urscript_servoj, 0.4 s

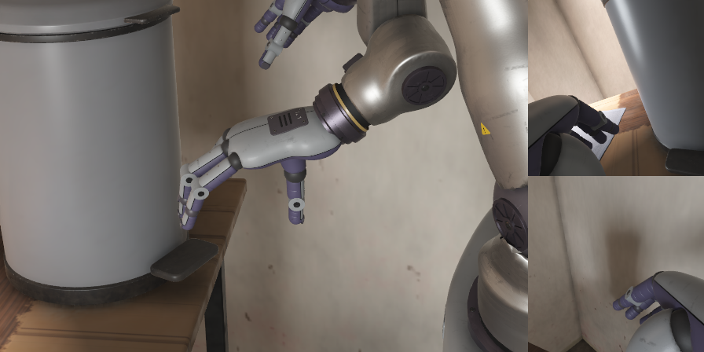R joints -27 19 125 86 -56 -12, 476 -181 253, 58 19 -79, 41 -91 8, 106, tips 16 -12 136, 28 115 137, 5 116 138, -18 116 134. L joints -42 30 146 77 -61 -8, 361 137 160, 34 -7 -94, -79 -57 -24, 106, tips 17 13 136, 28 -115 137, 6 -116 138, -18 -115 134. Camera -38 900 583, 40 -82 -41, -90 -43 -2
servoj([-0.4732, 0.3231, 2.1783, 1.5033, -0.9839, -0.2013]) # right
rq_move(0) # right
set_thumb([0.016, -0.012, 0.136]) # right
set_index([0.028, 0.115, 0.137]) # right
set_middle([0.005, 0.116, 0.138]) # right
set_ring([-0.018, 0.116, 0.134]) # right
servoj([-0.7326, 0.5195, 2.5528, 1.3442, -1.0660, -0.1371]) # left
rq_move(0) # left
set_thumb([0.017, 0.013, 0.136]) # left
set_index([0.028, -0.115, 0.137]) # left
set_middle([0.006, -0.116, 0.138]) # left
set_ring([-0.018, -0.115, 0.134]) # left

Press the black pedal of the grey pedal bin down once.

halt
